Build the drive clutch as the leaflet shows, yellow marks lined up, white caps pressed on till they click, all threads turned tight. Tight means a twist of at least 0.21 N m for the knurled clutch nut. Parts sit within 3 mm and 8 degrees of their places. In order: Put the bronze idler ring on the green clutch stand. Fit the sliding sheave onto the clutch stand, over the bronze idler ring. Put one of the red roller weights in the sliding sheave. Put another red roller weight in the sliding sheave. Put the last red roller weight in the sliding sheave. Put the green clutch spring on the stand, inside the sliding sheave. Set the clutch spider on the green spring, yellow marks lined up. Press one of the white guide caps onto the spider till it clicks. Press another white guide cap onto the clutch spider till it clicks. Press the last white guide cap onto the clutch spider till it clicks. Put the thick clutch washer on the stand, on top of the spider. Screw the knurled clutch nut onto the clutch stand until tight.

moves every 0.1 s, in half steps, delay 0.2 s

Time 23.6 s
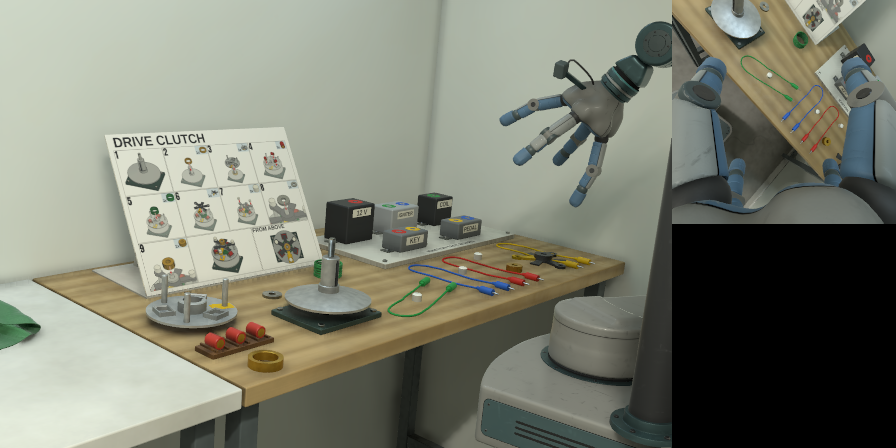C513 R593555617444577529556510582160t500407658i593500658m500593658r407500658e637509536

hold
R500494500
R500480500e500482500
R500464500e500464500
R500456500e500454500
R500458500e500456500
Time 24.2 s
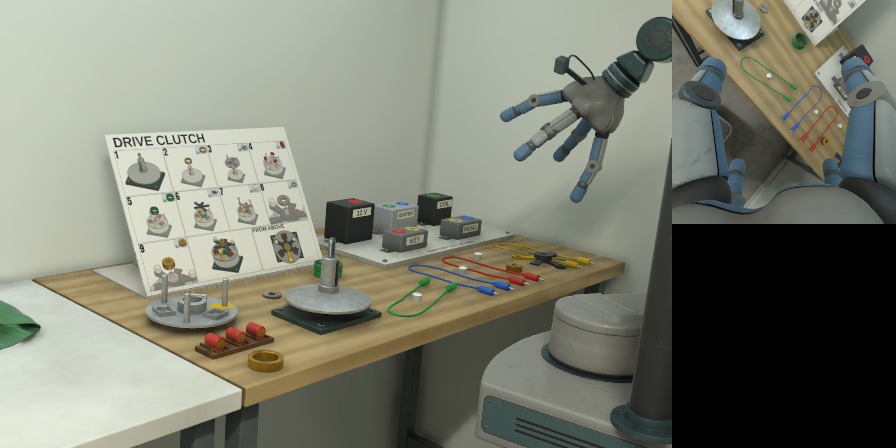C513 R593552617444577529556510582160t500407658i593500658m500593658r407500658e637508536

R500468500e499462498
R500484500
hold
hold
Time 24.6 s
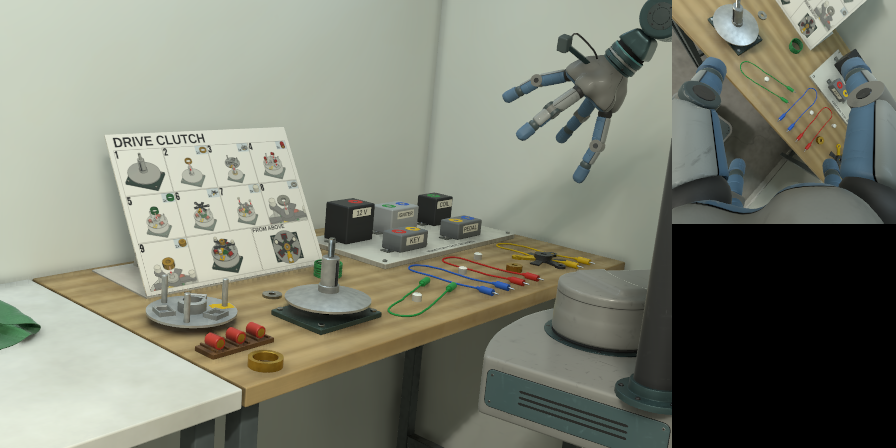C513 R593544617444577529556510582160t500407658i593500658m500593658r407500658e637499536

hold
hold
B502500496
B507500484
B514500466
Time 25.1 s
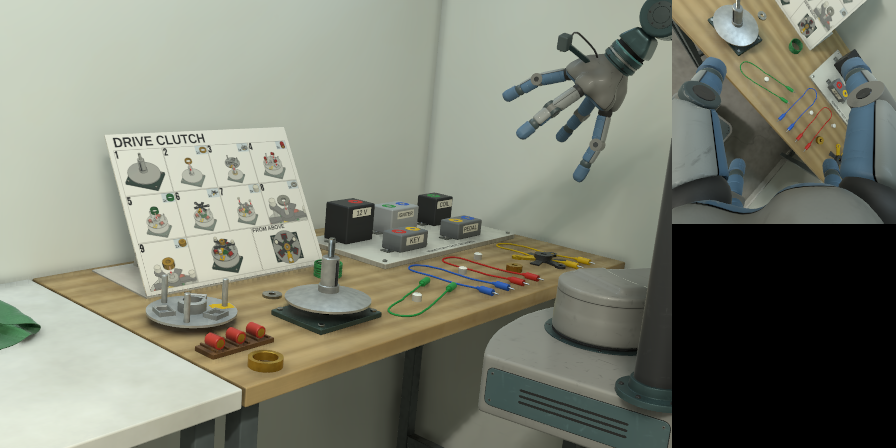C513 R593544617444577529556510582160t500407658i593500658m500593658r407500658e637498536

B520499450
B525499439
R501500502 B527498434
B527498434
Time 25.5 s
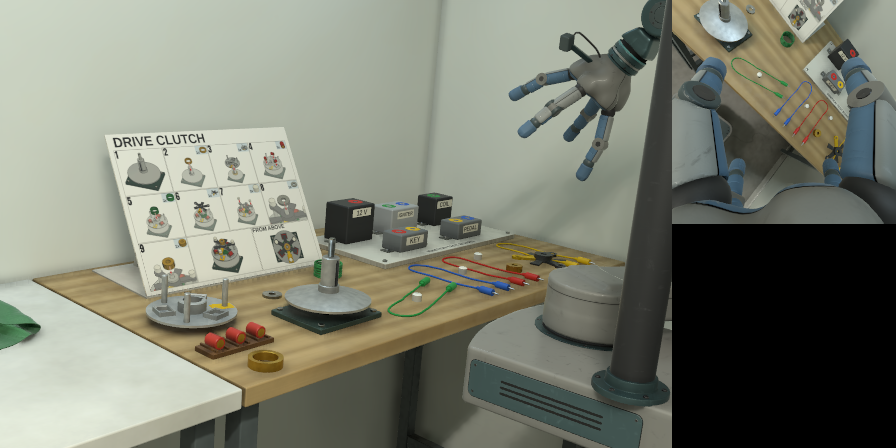C513 R597544622447577534563510577160t500407658i593500658m500593658r407500658e634498537

R502500499 B525498440
B521499452
B516499465
R500500500 B509500481
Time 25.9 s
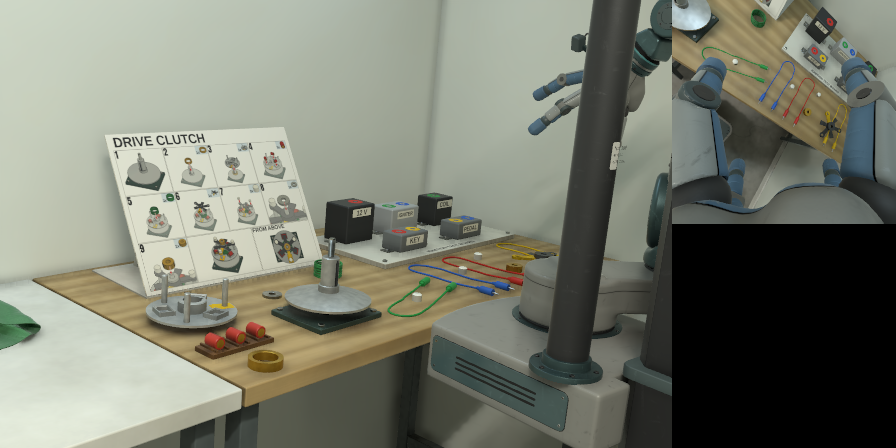C513 R607544631454577544577510563160t500407658i593500658m500593658r407500658e627498541

hold
R499500498
hold
hold
